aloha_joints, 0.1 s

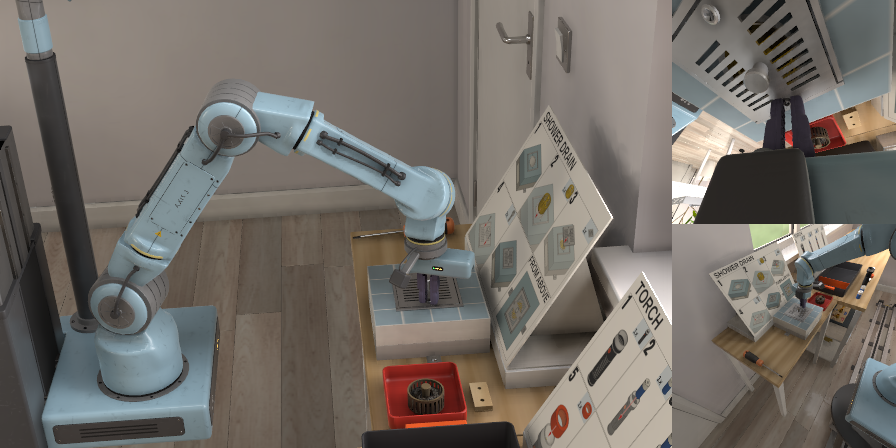R joints 14 28 6 94 -22 68 -95, 572 -90 89, 0 0 -100, 93 -36 0, 7. Torso joints 345. Base. Camera 404 -1583 1078, 1 87 -49, 100 -5 -5
[0.251, 0.486, 0.109, 1.638, -0.383, 1.194, -1.657, 0.10, 0.345, 0.000, 0.000, 0.000]

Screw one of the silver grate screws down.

[0.170, 0.486, 0.000, 1.638, -0.325, 1.189, -1.237, 0.01, 0.345, 0.000, 0.000, 0.000]
